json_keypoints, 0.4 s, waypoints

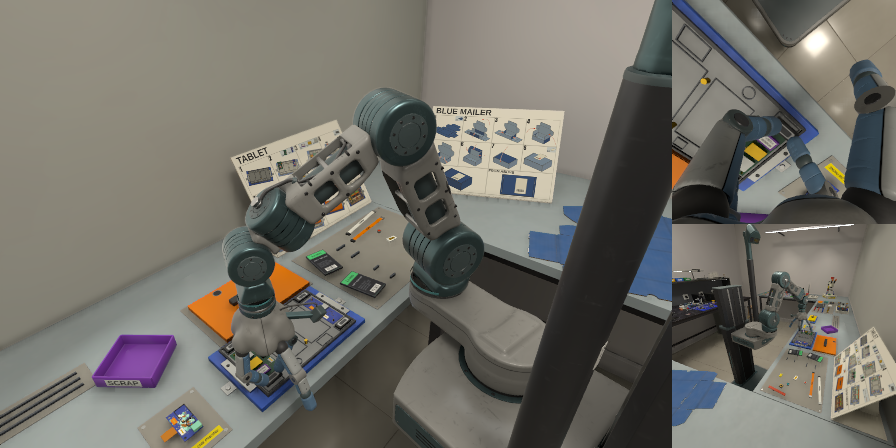R 334 318 868, 0 -1 -100, -15 99 -1, 16, tips 0 -17 157, 101 0 153, 0 18 158, -103 0 153. Base. Camera -138 514 1473, 68 -52 -52, -63 -78 -4
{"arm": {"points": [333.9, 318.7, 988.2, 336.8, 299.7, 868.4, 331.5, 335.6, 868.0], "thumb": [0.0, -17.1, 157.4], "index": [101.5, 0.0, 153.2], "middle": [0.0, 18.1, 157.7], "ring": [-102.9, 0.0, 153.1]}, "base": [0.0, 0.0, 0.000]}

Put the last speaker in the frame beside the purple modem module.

{"arm": {"points": [334.2, 317.4, 985.1, 335.8, 307.5, 865.1, 332.4, 328.3, 865.1], "thumb": [0.0, -12.1, 155.1], "index": [101.6, 0.0, 153.1], "middle": [0.0, 10.0, 154.1], "ring": [-102.5, 0.0, 153.3]}, "base": [0.2, 0.0, 0.001]}
